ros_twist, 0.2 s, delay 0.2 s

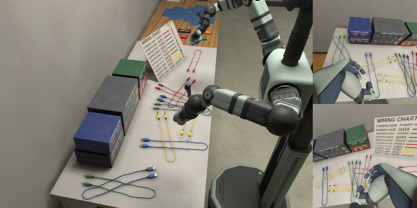R 476 -307 1148, -10 84 -53, 65 -35 -68, 14, tips 14 20 91, 14 58 92, 5 37 62, -8 34 56. L 456 240 1101, -19 -76 -62, -74 -30 60, 15, tips 14 -20 90, 14 -59 91, 5 -37 62, -8 -33 56. Base. Camera 387 1076 1867, 17 -74 -65, -98 -22 -1

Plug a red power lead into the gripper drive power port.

right_twist: {linear: {x: 0.000, y: -0.002, z: 0.000}, angular: {x: 0.00, y: 0.00, z: 0.00}}
right_gripper: {position: 0.014}
right_thumb: {thumb_x: 0.000, thumb_y: 0.000, thumb_z: 0.000}
right_index: {index_x: 0.000, index_y: 0.000, index_z: 0.000}
right_middle: {middle_x: 0.000, middle_y: 0.000, middle_z: 0.000}
right_ring: {ring_x: 0.000, ring_y: 0.000, ring_z: 0.000}
left_twist: {linear: {x: -0.048, y: -0.194, z: -0.110}, angular: {x: 0.18, y: -0.27, z: -0.40}}
left_gripper: {position: 0.015}
left_thumb: {thumb_x: 0.000, thumb_y: 0.000, thumb_z: 0.000}
left_index: {index_x: 0.000, index_y: 0.000, index_z: 0.000}
left_middle: {middle_x: 0.000, middle_y: 0.000, middle_z: 0.000}
left_ring: {ring_x: 0.000, ring_y: 0.000, ring_z: 0.000}
cmd_vel: {linear: {x: 0.000, y: 0.000}, angular: {z: 0.00}}
